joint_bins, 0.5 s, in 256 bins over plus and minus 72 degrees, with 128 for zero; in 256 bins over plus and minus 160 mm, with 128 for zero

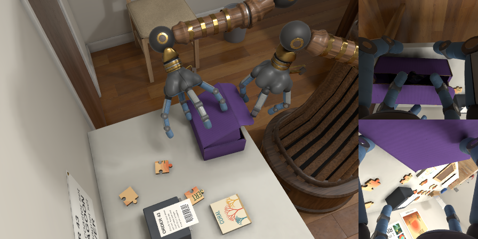R joints -21 36 31 54 25 -98 -97, 733 23 139, -14 68 -72, -3 73 69, 187, tips 0 -105 179, 101 2 179, 0 102 179, -102 0 179. L joints -2 -5 -27 112 -8 -95 -20, 500 23 111, 23 -2 -97, -66 73 -17, 74, tips 0 50 179, 50 0 178, 3 -44 178, -49 0 179. Torso joints 576. Base. Camera 935 551 902, -15 -58 -80, -94 34 -6

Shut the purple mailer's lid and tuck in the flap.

128 127 128 129 128 128 128 236 128 130 128 129 127 128 128 128 128 128 128 128 128 133 128 120 130 131 128 121 128 128 128 128 128 128 127 125 128 129 131 127 128 128 128 128
